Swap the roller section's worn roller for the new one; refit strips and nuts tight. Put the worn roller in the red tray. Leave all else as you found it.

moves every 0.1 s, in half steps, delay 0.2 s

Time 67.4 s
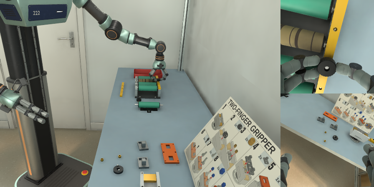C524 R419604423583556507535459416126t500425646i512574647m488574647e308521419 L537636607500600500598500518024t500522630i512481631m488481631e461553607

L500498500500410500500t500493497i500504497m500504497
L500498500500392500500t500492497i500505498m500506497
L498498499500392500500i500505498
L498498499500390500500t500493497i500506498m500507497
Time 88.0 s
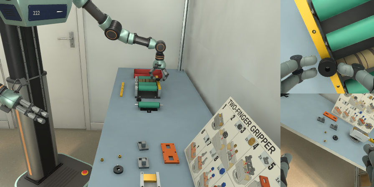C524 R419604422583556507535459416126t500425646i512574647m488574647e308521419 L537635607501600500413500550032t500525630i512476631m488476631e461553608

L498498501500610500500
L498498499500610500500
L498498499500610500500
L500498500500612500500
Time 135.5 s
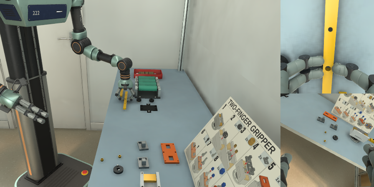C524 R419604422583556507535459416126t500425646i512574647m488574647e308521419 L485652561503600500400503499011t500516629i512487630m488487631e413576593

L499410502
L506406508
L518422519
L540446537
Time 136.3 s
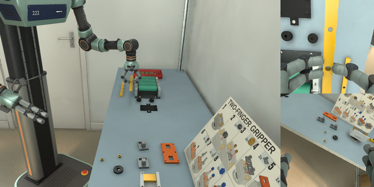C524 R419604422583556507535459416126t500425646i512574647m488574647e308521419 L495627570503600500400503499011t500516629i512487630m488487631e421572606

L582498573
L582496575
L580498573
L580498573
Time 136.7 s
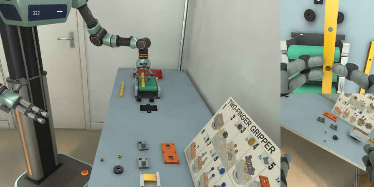C524 R419604422583556507535459416126t500425646i512574647m488574647e308521419 L513627585502600500400502499011t500516629i512487630m488487631e436565615

L580498573
L572502564
L557508550
L536516534
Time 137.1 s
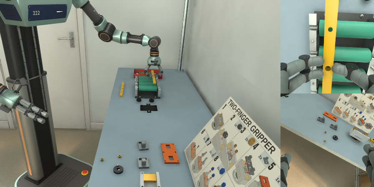C524 R419604423583556507535459416126t500425646i512574647m488574647e308521419 L531627601502600500400502499011t500516629i512487630m488487631e450558616

L514522516
L501518504
L498508501
hold
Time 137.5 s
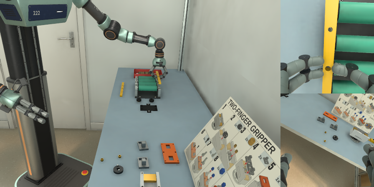C524 R419604423582556507535459416126t500425646i512574647m488574647e308521419 L537631607502600500400502499011t500516629i512487630m488487631e459554611

hold
L498500499
L498504499
L499506498
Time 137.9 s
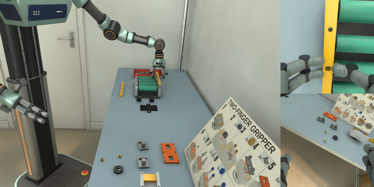C524 R419604423583556507535459416126t500425646i512574647m488574647e308521419 L538632607503600500400503499011t500516629i512487630m488487631e459554611

L499508498
L498508499
L499508502
L499510502
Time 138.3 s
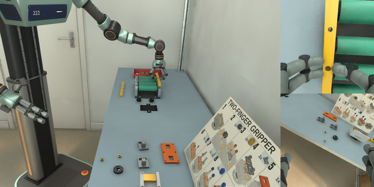C524 R419604423583556507535459416126t500425646i512574647m488574647e308521419 L538634607503600500400503499011t500516629i512487630m488487631e459554609

L498510501
L498510501
L498508499
L498508499t500494498i500506497m500506497
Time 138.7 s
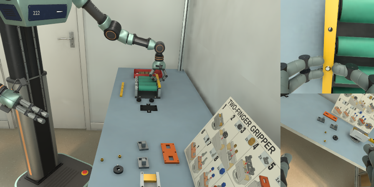C524 R419604423583556507535459416126t500425646i512574647m488574647e308521419 L538636607503600500400503499011t500516629i512487630m488487631e460554608

L498508499
L498508501
L498508501
hold
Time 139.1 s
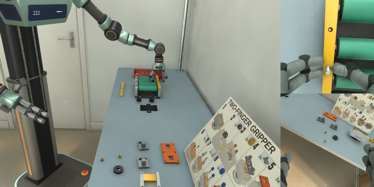C524 R419604423583556507535459416126t500425646i512574647m488574647e308521419 L538639607503600500400503499011t500516629i512488630m488488631e461554607

hold
Lt500495497i500505497m500505497
Lt500498499i500502499m500502499
Lt500501500i500499500m500499500
Lt500502500i500498500m500498500
L498490501t500503500i500497500m500497500
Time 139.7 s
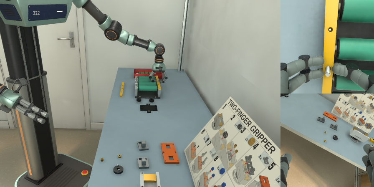C524 R419604422583556507535459416126t500425646i512574647m488574647e308521419 L538639607503600500400503499012t500516629i512487630m488487630e461554606

L499478502t500504500i500496500m500496500
L499458502t500511501i500488500m500488500
L497444497t500508501i500490500
L492448481m500492500
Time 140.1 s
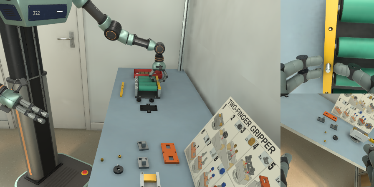C524 R419604422583556507535459416126t500425646i512574647m488574647e308521419 L538636607503600500400503499020t500520629i512483630m488483631e460554607

L487462463t500501500m500497500
L479482439499500502500
L474494417
L471498406499500502500
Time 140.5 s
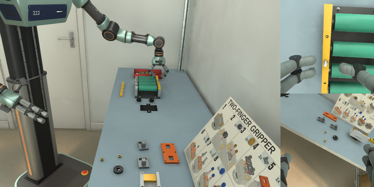C524 R419603423583556507535459416126t500425646i512574647m488574647e308521419 L536627601503600501400503499036t500527630i512475630m488474631e457555611

L468498401
L468498401499500504500
L470502403
L474514417
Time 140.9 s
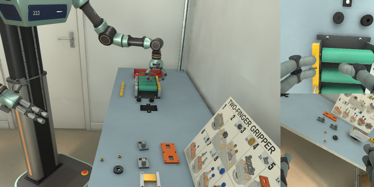C524 R419604422582556507535459416126t500425646i512574647m488574647e308521419 L530627580502600500400502499036t500527630i512474630m488474631e453561603

L478530432
L486552457
L492562481
L495552497
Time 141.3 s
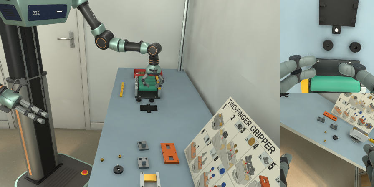C524 R419604422583556507535459416126t500425646i512574647m488574647e308521419 L525632563500600500400500499036t500527630i512474630m488474631e450565590

L499532502500500500500
L499516502
hold
hold
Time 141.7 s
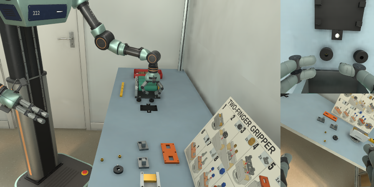C524 R419604422583556507535459416126t500425646i512574647m488574647e308521419 L524642562500600500400500499036t500527630i512474630m488474631e450565585

hold
L499510502
L502524499
L503536497
L502544499
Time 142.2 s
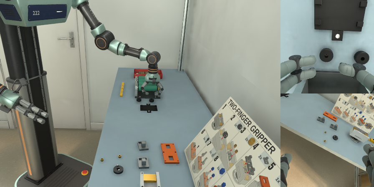C524 R419604422583556507535459416126t500425646i512574647m488574647e308521419 L524643561500600500400500499036t500527630i512474630m488474631e451565585

L498538501
L498522501
L498510501
hold
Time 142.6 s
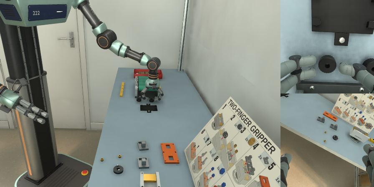C524 R419604422582556507535459416126t500425646i512574647m488574647e308521419 L525652561500600500400500499036t500527630i512474630m488474631e454563581

hold
hold
L499498502t500494500i500504500m500504500
Lt500493500i500505500m500505500
Li500505500m500505500
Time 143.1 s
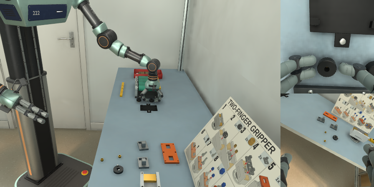C524 R419604422583556507535459416126t500425646i512574647m488574647e308521419 L525653561500600500400500499036t500527630i512474630m488474631e455562581

Li500505500m500505500
Li500505500m500505500
Lt500503499i500502500m500505500
Lt500500498i500501499m500501499
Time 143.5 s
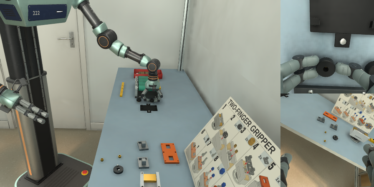C524 R419604422583556507535459416126t500425646i512574647m488574647e308521419 L525653561500600500400500499024t500521630i512479631m488479631e455562581

Lt500496497i500502498m500502498
Lt500493497i500504498m500503498
L499496502t500496499i500503499m500502499
L499490502t500495499i500505499m500504499
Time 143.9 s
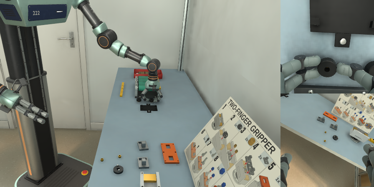C524 R419604422583556507535459416126t500425646i512574647m488574647e308521419 L525653561500600500400500499023t500522629i512481630m488481630e455562581

L498480501
L498460501m500505498
L498442501t500494498i500505498
L499422502i500506498m500505498
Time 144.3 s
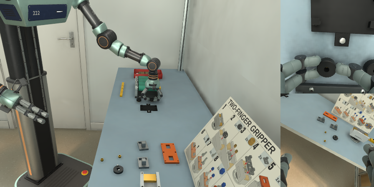C524 R419604422583556507535459416126t500425646i512574647m488574647e308521419 L525651561500600500400500499021t500520629i512482630m488482630e454563581

L498412506500496500500t500493497m500506498
L502418515500476500500i500507497
L505440528499454502500
L512464542499428502500m500506497
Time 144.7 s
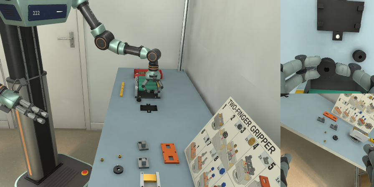C524 R419604422583556507535459416126t500425646i512574647m488574647e308521419 L525636561501600500400501498021t500520629i512482630m488482630e450565586

L515482554499408502500
L515492560500398500500
L515496560500398500500
L515498560500396500500
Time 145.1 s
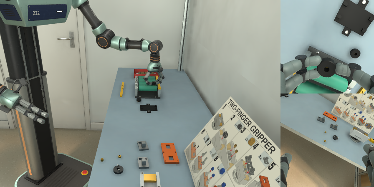C524 R419604422583556507535459416126t500425646i512574647m488574647e308521419 L527627569500600500414500449021t500520629i512483630m488482630e452564594

L514498557500398500500
L513498559500396500500
L514498557501400498500
L515498560501398498500
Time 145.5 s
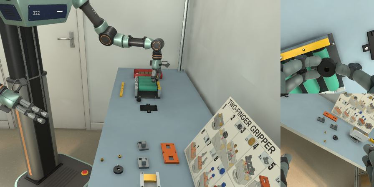C524 R419604422583556507535459416126t500425646i512574647m488574647e308521419 L531627582499600500474500404021t500520629i512483630m488482630e454561601

L514500557500398500500
L514498557500398500500
L514498557500398500500
L513502553501408498500
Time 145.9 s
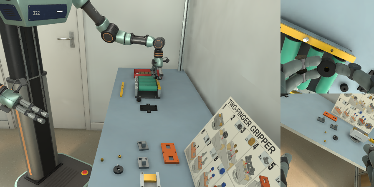C524 R419604423583556507535459416126t500425646i512574647m488574647e308521419 L534627594500600500547500412021t500520629i512483630m488482630e456557607

L510508542501424498500
L505514528500450500500
L501518513500476500500
L499512504
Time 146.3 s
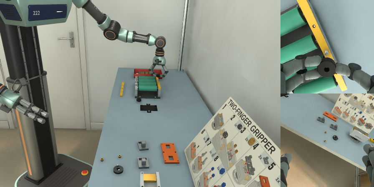C524 R419604423583556507535459416126t500425646i512574647m488574647e308521419 L537628605500600500592500462021t500520629i512483630m488482630e459554611

hold
L498498499
hold
hold
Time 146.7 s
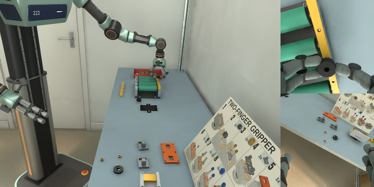C524 R419604422583556507535459416126t500425646i512574647m488574647e308521419 L537631607500600500596500472021t500520629i512483630m488482630e460553610

L498502499
L498508499500502500500
L498510499
L498510501500502500500
L499508502
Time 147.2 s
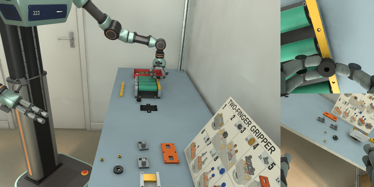C524 R419604423583556507535459416126t500425646i512574647m488574647e308521419 L537632607500600500596500471021t500520629i512483630m488482630e460553609

L498510501
L498508501
L498504499
hold
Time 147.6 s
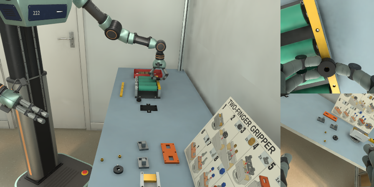C524 R419604423583556507535459416126t500425646i512574647m488574647e308521419 L537634607500600500596500470020t500520629i512483630m488482630e461553608

hold
L498500501500502500500
L498500501500512500500
L498500501500550500500
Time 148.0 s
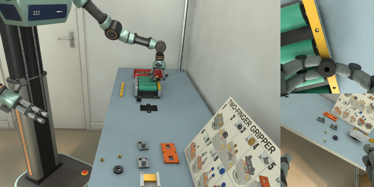C524 R419604423583556507535459416126t500425646i512574647m488574647e308521419 L537635607500600500595500470020t500520629i512483630m488483630e461553607

L498500501500588500500
L498500501500606500500
L498500501500610500500
L498500501498608499500
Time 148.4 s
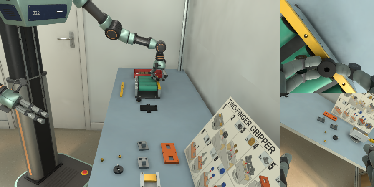C524 R419604422583556507535459416126t500425646i512574647m488574647e308521419 L537635607500600500572500431020t500520629i512483630m488483630e461553607

L498500501498612499500
L498500501500612500500
L499500502501608498500
L499500502500612500500
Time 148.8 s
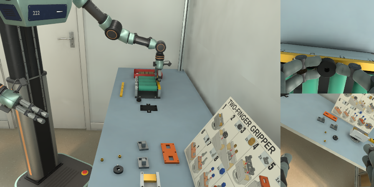C524 R419604422583556507535459416126t500425646i512574647m488574647e308521419 L537635607500600500498500400020t500520629i512483630m488483630e461553608

L499500502500610500500
L499500502500612500500
L499500502500612500500
L499500502500608500500
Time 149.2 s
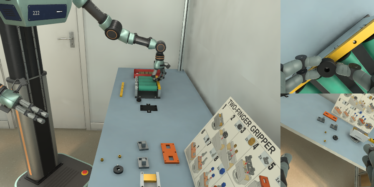C524 R419604422583556507535459416126t500425646i512574647m488574647e308521419 L537635607500600500425500434020t500520629i512483630m488483630e462553607

L500500500498608499500
L500500500498610499500
L500500500501610498500
L500500500501610498500
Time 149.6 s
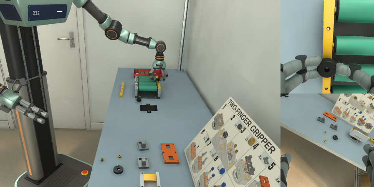C524 R419604422583556507535459416126t500425646i512574647m488574647e308521419 L537635607500600500401500510020t500520629i512483630m488483630e461553607

L500500500500610500500
L500500500500610500500
L500500500500612500500
L500500500500610500500
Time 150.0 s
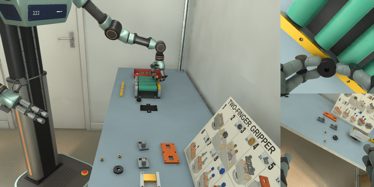C524 R419604423583556507535459416126t500425646i512574647m488574647e308521419 L537635607500600500441500581020t500520629i512483630m488483630e461553607

L500500500500610500500
L500500500500608500500
L498500499500612500500
L498500499500614500500
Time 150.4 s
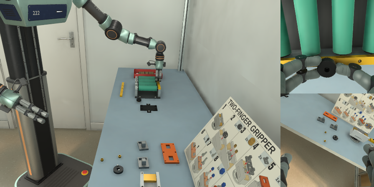C524 R419604422583556507535459416126t500425646i512574647m488574647e308521419 L537635607500600500518500598020t500520629i512483630m488483630e461553607

L498500499500612500500
L498500499498610499500
L498500499498602499500
L498500499500566500500
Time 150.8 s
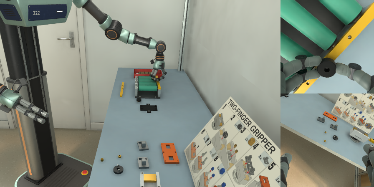C524 R419604423583556507535459416126t500425646i512574647m488574647e308521419 L537635607500600500585500552020t500520629i512483630m488483630e461553607

L498500499500526500500
hold
hold
L498500499500496500500t500495498i500505497m500504499
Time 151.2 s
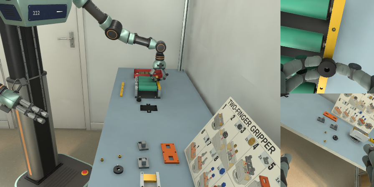C524 R419604423583556507535459416126t500425646i512574647m488574647e308521419 L537635607500600500599500515020t500520629i512483630m488483630e462553607

L498500499500494500500t500498499i500502499m500501499
L498500499500494500500t500501500i500499500m500499500
L498500499500486500500t500502500i500498500m500498500
L498500499500450500500t500503500i500497500m500497500
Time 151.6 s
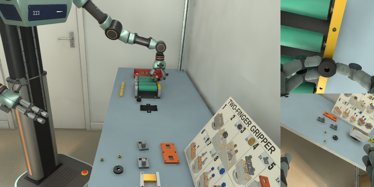C524 R419604423583556507535459416126t500425646i512574647m488574647e308521419 L537635607500600500599500517022t500521629i512483630m488482630e462553607

L498500501500410500500t500504500i500496500m500496500
L499498502500392500500
L499496502500390500500
L499496502500390500500t500500501i500498500m500498500
